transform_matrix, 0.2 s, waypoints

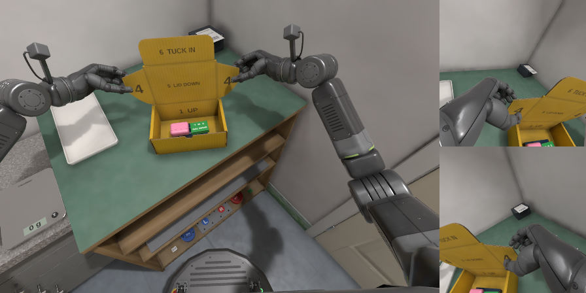R 600 -79 1005, 6 86 -50, 100 -7 0, 32, tips 15 24 125, 21 70 126, 4 70 125, -12 70 122, -28 73 109. L 568 230 1004, 23 -83 -50, -96 -27 0, 31, tips 15 -24 124, 21 -69 126, 4 -70 125, -12 -71 122, -28 -73 109. Base. Head -2 52. Camera 90 -15 1365, 58 -1 -82, -4 -100 -1
right matrix: 0.031 0.998 0.062 0.600 0.499 -0.069 0.864 -0.079 0.866 0.004 -0.500 1.005; gripper: 0.032; thumb: 0.015 0.024 0.125; index: 0.021 0.070 0.126; middle: 0.004 0.070 0.125; ring: -0.012 0.070 0.122; little: -0.028 0.073 0.109
left matrix: 0.137 -0.964 0.229 0.568 -0.481 -0.267 -0.835 0.230 0.866 0.004 -0.500 1.004; gripper: 0.031; thumb: 0.015 -0.024 0.124; index: 0.021 -0.069 0.126; middle: 0.004 -0.070 0.125; ring: -0.012 -0.071 0.122; little: -0.028 -0.073 0.109
base: 0.000 0.000 0.000
head: -0.036 0.909

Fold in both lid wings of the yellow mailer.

right gripper: 0.022; thumb: 0.015 0.030 0.125; index: 0.021 0.064 0.126; middle: 0.004 0.065 0.125; ring: -0.012 0.065 0.122; little: -0.028 0.068 0.109
left matrix: 0.137 -0.964 0.229 0.568 -0.482 -0.267 -0.835 0.230 0.866 0.004 -0.501 1.004; gripper: 0.022; thumb: 0.015 -0.029 0.124; index: 0.021 -0.063 0.126; middle: 0.004 -0.065 0.125; ring: -0.012 -0.065 0.122; little: -0.028 -0.068 0.109
